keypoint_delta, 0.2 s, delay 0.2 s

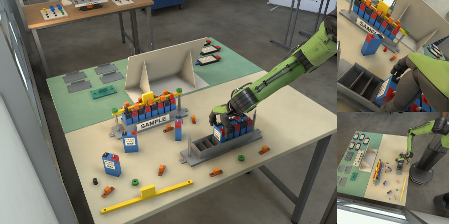R 173 780 915, 1 100 0, -45 0 89, 75, tips 15 1 125, 24 91 126, 7 91 126, -10 40 61. Base. Camera 879, -3 60 80, 100 4 0

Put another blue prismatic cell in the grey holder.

R500489498500501504500499504t500500500i500500500m500500499r500500505 B500500500
